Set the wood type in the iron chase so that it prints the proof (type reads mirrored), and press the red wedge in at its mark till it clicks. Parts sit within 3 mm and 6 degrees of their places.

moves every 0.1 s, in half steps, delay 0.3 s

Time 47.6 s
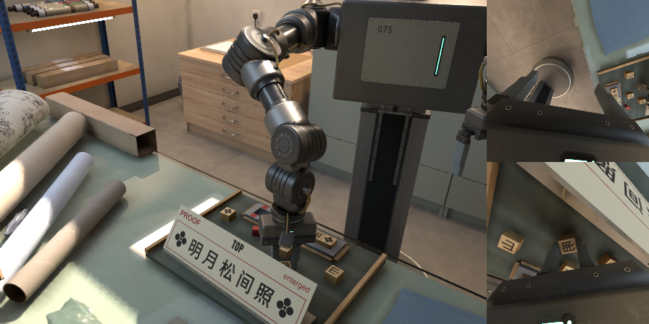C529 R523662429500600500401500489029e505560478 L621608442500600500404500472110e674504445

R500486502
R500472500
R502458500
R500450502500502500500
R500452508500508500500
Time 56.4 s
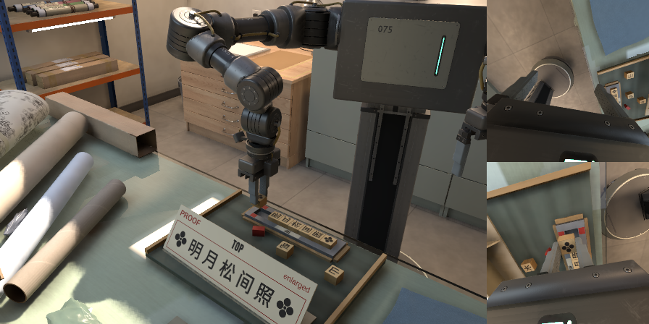C529 R511652480499600500563501577029e468555513 L622608442500600500404500472110e674504445

R500512500
hold
R500502500
hold
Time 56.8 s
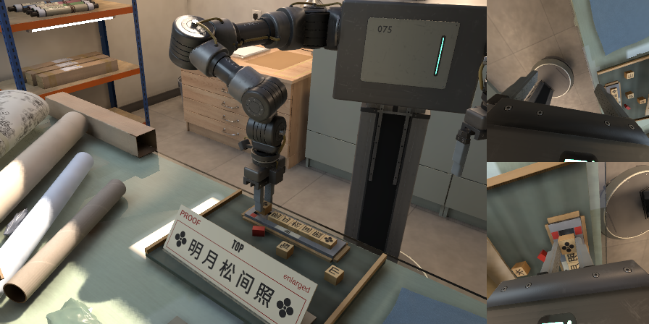C529 R513657480499600500564500577029e469560510 L621608442500600500404500472110e674504445

hold
hold
R502502500
R504504499500500498500
R505508497e505502495
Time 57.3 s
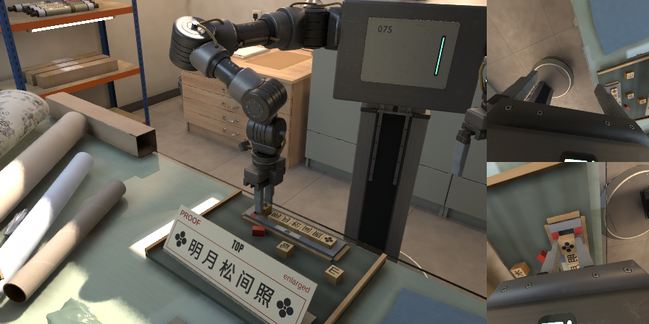C529 R513658480499600500564500577029e469560510 L621608442500600500404500472110e674504444

R505510497e504502493
R505510497
R505510497
R503508497
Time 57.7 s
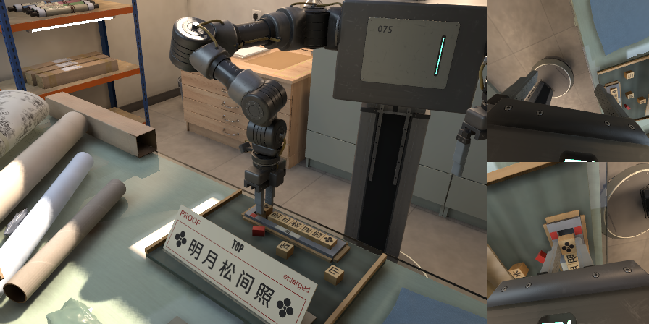C529 R514659480500600500564500577029e469561510 L621608442500600500404500472110e674504445

R501508498500500500510
R500504500500500500509
hold
hold
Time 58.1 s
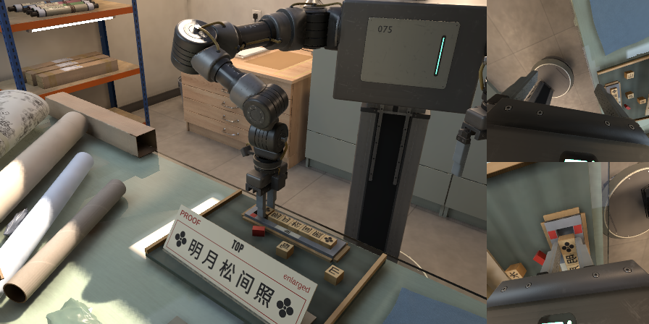C529 R515661479500600500564500577029e470562508 L622608442500600500404500472110e674504445

R500500500
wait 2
R500490500
R500480500
R500466500500502500500
R499460496500510500506
